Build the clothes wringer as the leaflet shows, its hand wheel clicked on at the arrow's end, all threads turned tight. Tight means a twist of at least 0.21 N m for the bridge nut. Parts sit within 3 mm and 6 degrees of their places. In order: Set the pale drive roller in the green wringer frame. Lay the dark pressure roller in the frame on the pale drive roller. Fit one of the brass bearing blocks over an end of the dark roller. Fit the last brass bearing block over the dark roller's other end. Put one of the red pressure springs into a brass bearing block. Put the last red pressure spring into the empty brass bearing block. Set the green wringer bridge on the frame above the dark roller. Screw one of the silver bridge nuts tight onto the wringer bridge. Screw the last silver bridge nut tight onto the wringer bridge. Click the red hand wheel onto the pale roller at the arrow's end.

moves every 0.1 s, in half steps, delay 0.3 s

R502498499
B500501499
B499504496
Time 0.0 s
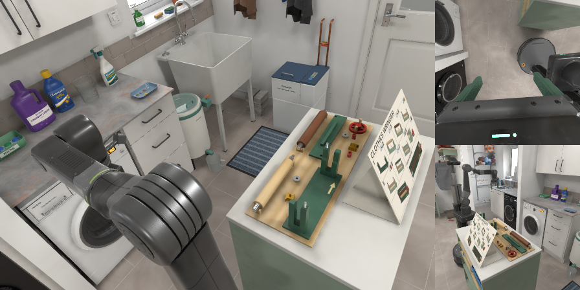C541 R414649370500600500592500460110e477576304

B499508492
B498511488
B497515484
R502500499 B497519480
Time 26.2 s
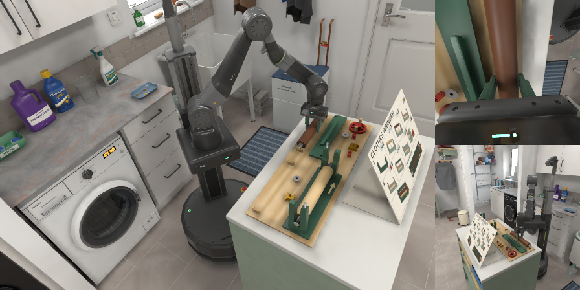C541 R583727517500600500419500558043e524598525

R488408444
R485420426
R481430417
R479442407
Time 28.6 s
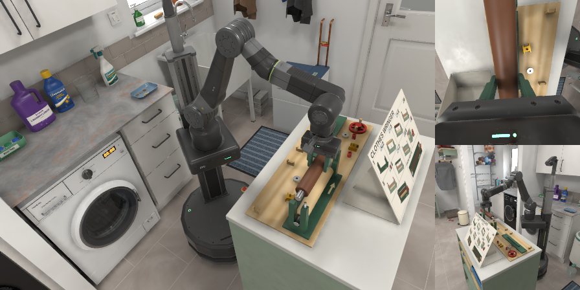C541 R562686418500600500419500558043e504591480

R497494503
R498494505
hold
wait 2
R496514502
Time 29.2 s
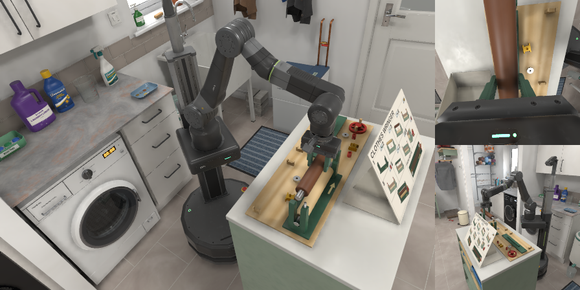C541 R562687418500600500419500558043e504591480

R496534502
R498538501
R498532501
R496528502
R496530502
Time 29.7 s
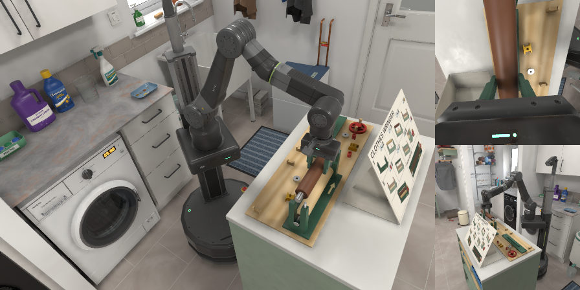C541 R562691418500600500419500558043e505592480

R496546502
R496560502
R496550502
R498530501
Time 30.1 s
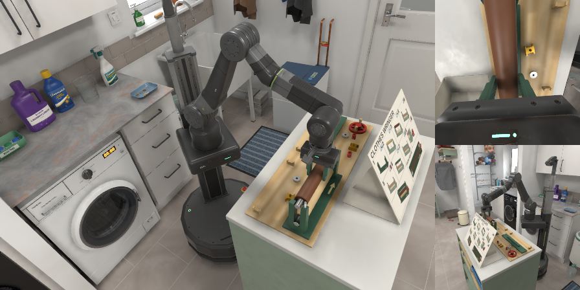C541 R562699418500600500419500558043e507594478

R497512503
hold
hold
R498494501
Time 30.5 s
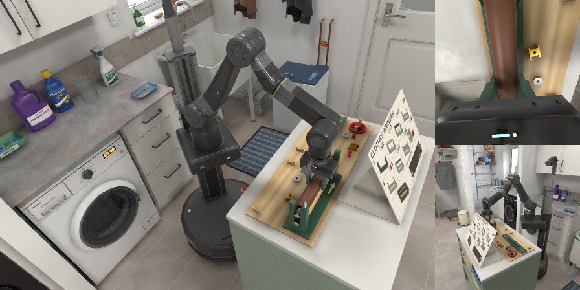C541 R562710418500600500419500558043e511598475

R498498501500500500519
hold
hold
hold
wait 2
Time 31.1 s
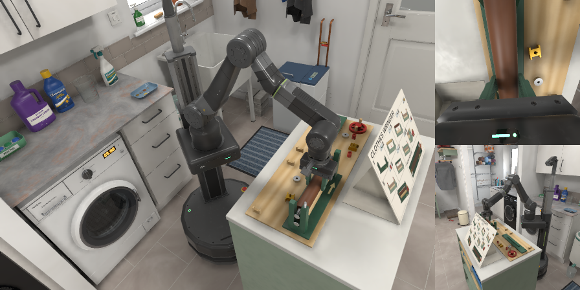C541 R562711418500600500419500558043e512598474

hold
hold
hold
hold
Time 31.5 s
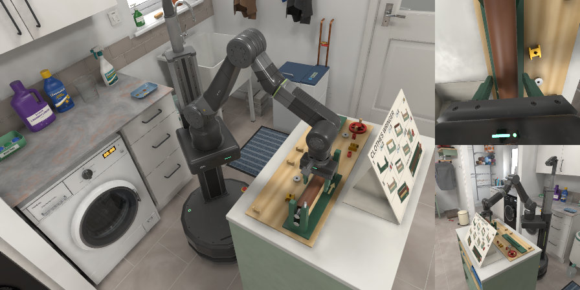C541 R562711418500600500419500558062e512598474

R498480501
R494462502500500500477
R482444508498496501500
R463436515496494502500
R439446525494490502500
R424470531493488505500
R430516529492486506500
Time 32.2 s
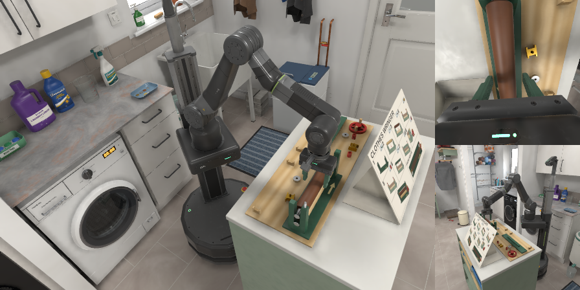C541 R561706418500600500418500558062e508595477

R446556522492484506500
R469578513493486505500
R483578505495490504500
R492560501494492502500
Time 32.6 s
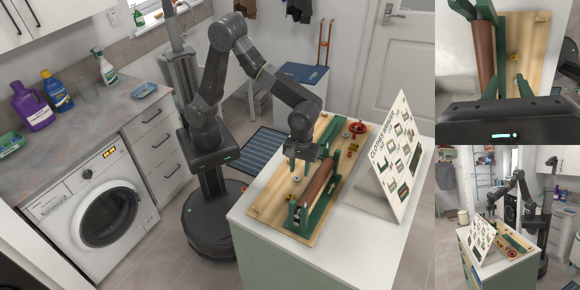C541 R546699425497600494413501550039e498587484

R496538502
R497518503498498501500
hold
hold
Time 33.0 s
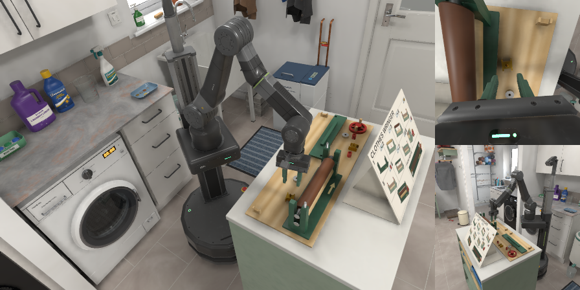C541 R542715426495599489409500542039e503590481

R497498499
R497500499
R498510501
R498524501
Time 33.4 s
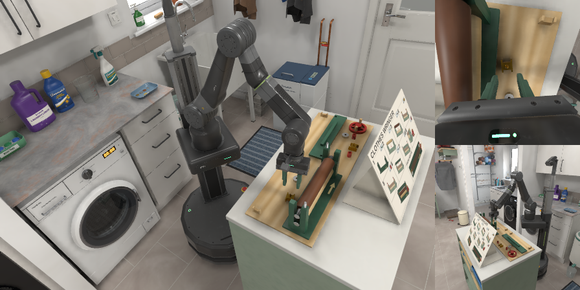C541 R542718426495599488409500541039e505591481

R498538501
R498546501
R498538501501500497500
R498524501
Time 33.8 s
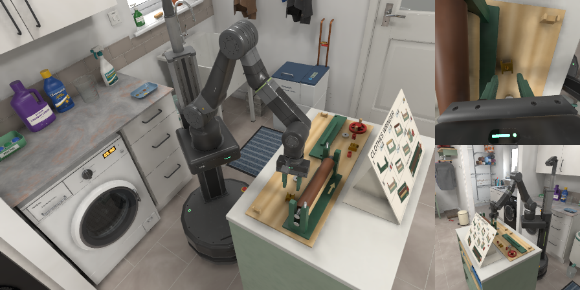C541 R542720426495599489409500541039e506593480

R496512502
hold
hold
R499498503500500500461
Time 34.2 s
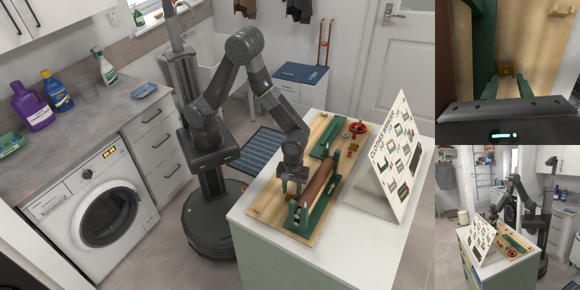C541 R542729426495599489409500541039e511597476

hold
hold
hold
hold
hold
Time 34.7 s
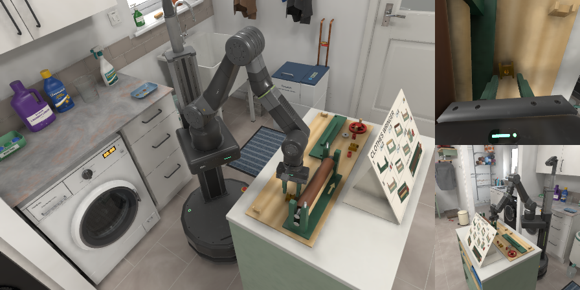C541 R542729426495599489409500541039e511597476

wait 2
R497482499500496500500
R497462499500490500500
R497446499500480500500
R499438498500470500500
R498434496500466500500
